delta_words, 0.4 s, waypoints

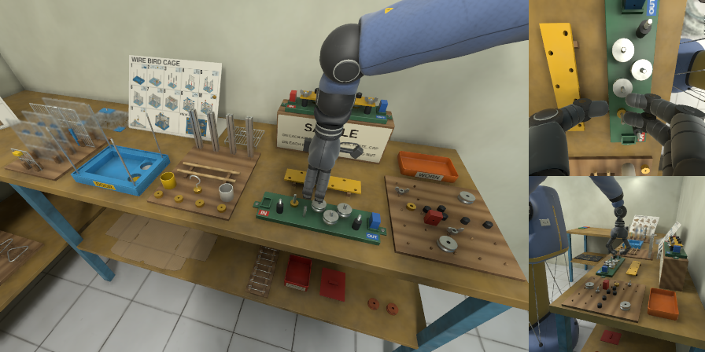R 142 469 469, -1 100 0, -34 0 -94, 23, tips 0 -24 159, 15 22 161, -15 21 160. Camera 544, 0 67 74, 100 0 0

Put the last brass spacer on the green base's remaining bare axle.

R right 166 near 3 cw 23 close 1t500501500i500500500m500500500
